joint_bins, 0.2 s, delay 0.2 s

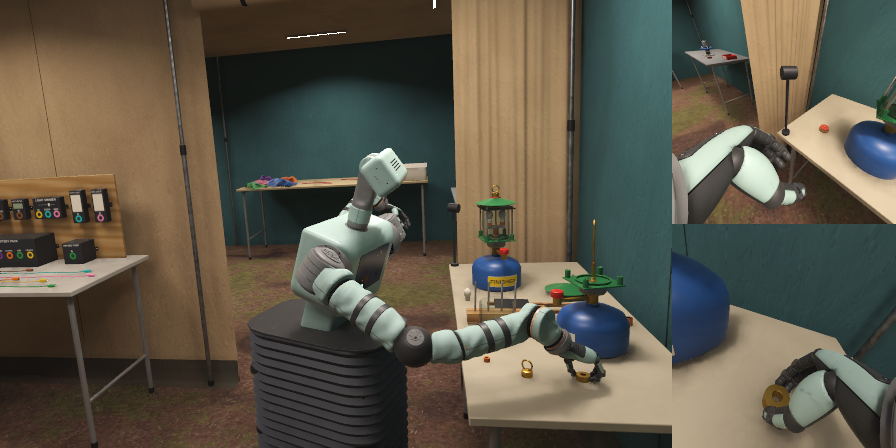R joints 75 25 -38 66 62 -66 66, 719 -15 16, -2 43 -90, 100 5 0, 26, tips 13 19 104, 18 58 105, 4 58 105. L joints -51 19 105 105 134 -103 71, -2 622 228, 65 -20 -74, -7 -98 20, 30, tips 13 -18 104, 18 -61 105, 3 -60 105. Torso joints 103. Base. Camera 829 -1295 638, -51 84 -18, 86 51 -7

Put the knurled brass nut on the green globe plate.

129 140 134 147 139 109 141 34 127 126 129 128 129 128 128 127 127 128 128 128 128 128 128 128 96 128 128 128 128 128 128 128 128 128 128 128 128 128
